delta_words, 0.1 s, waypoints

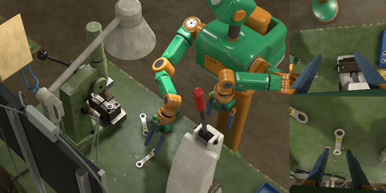R 18 1622 1018, -34 89 -31, 68 0 -73, 42. L 264 1449 1028, 0 100 0, 73 0 -69, 80. Camera 2582, 0 79 62, 100 1 0

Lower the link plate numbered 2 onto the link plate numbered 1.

R left 13 down 26 near 14 tipaway 0 close 8 L near 1
